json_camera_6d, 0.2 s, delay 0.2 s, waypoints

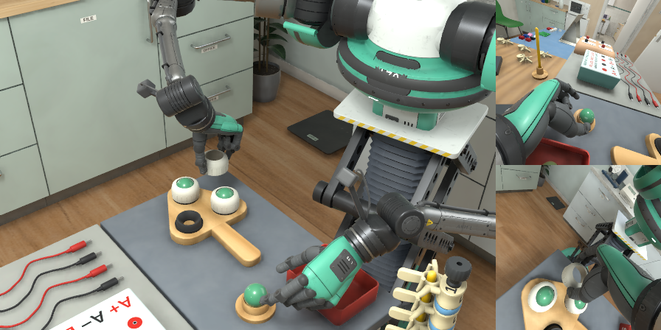R -67 -11 1175, -1 81 58, 59 -47 66, 50, tips 15 12 124, 23 77 126, 7 78 125, -10 43 57, -22 42 52. L 44 188 931, -72 34 61, 38 -54 75, 38, tips 15 -10 124, 16 -83 126, 6 -44 74, -10 -40 66, -21 -39 60. Base. Camera 767, 1 -81 -58
{"right": {"position": [-0.067, -0.011, 1.175], "rotation": [-0.809, -0.348, 0.473, 0.588, -0.466, 0.662], "gripper": 0.050, "thumb": [0.015, 0.012, 0.124], "index": [0.023, 0.077, 0.126], "middle": [0.007, 0.078, 0.125], "ring": [-0.010, 0.043, 0.057], "little": [-0.022, 0.042, 0.052]}, "left": {"position": [0.044, 0.188, 0.931], "rotation": [-0.585, -0.769, -0.257, 0.379, -0.540, 0.752], "gripper": 0.038, "thumb": [0.015, -0.010, 0.124], "index": [0.016, -0.083, 0.126], "middle": [0.006, -0.044, 0.074], "ring": [-0.010, -0.040, 0.066], "little": [-0.021, -0.039, 0.060]}, "base": [0.000, 0.000, 0.000]}

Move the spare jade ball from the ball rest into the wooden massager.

{"right": {"position": [-0.067, -0.011, 1.174], "rotation": [-0.809, -0.344, 0.478, 0.588, -0.463, 0.663], "gripper": 0.035, "thumb": [0.015, 0.021, 0.123], "index": [0.023, 0.074, 0.124], "middle": [0.007, 0.073, 0.124], "ring": [-0.010, 0.043, 0.057], "little": [-0.021, 0.041, 0.052]}, "left": {"position": [0.024, 0.202, 0.954], "rotation": [-0.595, -0.761, -0.260, 0.367, -0.544, 0.754], "gripper": 0.025, "thumb": [0.015, -0.021, 0.124], "index": [0.016, -0.074, 0.126], "middle": [0.006, -0.044, 0.074], "ring": [-0.010, -0.040, 0.065], "little": [-0.021, -0.039, 0.060]}, "base": [0.000, 0.000, 0.001]}
